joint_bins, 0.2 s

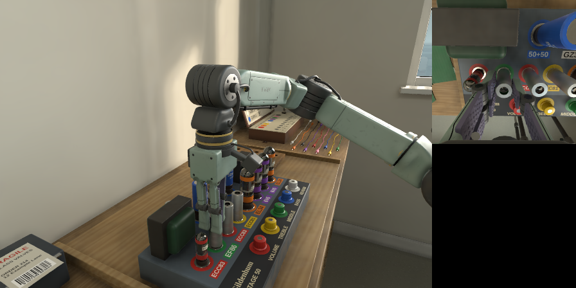R joints 18 112 -80 95 -67 98 -99, 637 279 134, 0 0 -100, 1 -100 0, 24. Torso joints 607. Base. Camera 423 665 432, 45 -83 -32, -88 -48 -1

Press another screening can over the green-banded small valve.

128 126 126 130 126 126 129 0 128 128 128 128
